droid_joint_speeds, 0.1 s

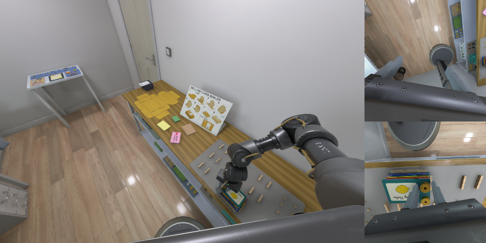R joints 69 39 -122 121 -57 -36 -149, 309 -265 87, 0 0 -100, 71 70 0, 31. L joints -1 134 11 121 -71 41 134, 349 468 570, 0 0 -100, 0 -100 0, 110. Torso joints 922. Base. Head -7 46. Camera 130 -10 819, 69 -9 -72, -12 -99 0

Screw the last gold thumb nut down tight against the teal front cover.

[0.00, -0.02, 0.00, -0.04, -0.01, 0.05, -0.35, 0.72, 0.00, 0.00, 0.00, 0.00, 0.00, 0.00, 0.00, 0.00, 0.000, 0.000, 0.000, 0.00, 0.00, 0.00]
